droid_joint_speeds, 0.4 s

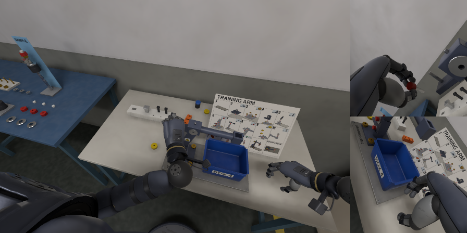R joints 74 76 -107 115 71 -25 -1, 431 -280 203, 0 0 -100, 71 71 0, 41, tips 15 18 124, 23 75 125, 6 75 126, -10 40 66, -21 39 60. L joints 6 17 -50 124 -71 -86 45, 469 165 328, 60 57 -57, -68 -3 -74, 11, tips 15 -33 124, 24 -60 125, 7 -59 126, -10 -43 56, -22 -42 51. Torso joints 841. Base. Head 19 48. Camera 124 26 790, 63 22 -75, 33 -94 0

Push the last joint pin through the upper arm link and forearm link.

[0.00, 0.00, 0.00, 0.00, 0.01, 0.00, -0.01, 0.57, 0.000, 0.000, 0.000, 0.000, 0.000, 0.000, 0.000, 0.000, 0.000, 0.000, 0.000, 0.000, 0.000, 0.000, 0.000, -0.10, 0.54, -0.71, -0.20, -1.04, 0.47, 0.88, 1.00, 0.000, 0.000, 0.000, 0.000, 0.000, 0.000, 0.000, 0.000, 0.000, 0.000, 0.000, 0.000, 0.000, 0.000, 0.000, -0.002, 0.000, 0.000, 0.000, 0.00, 0.00]
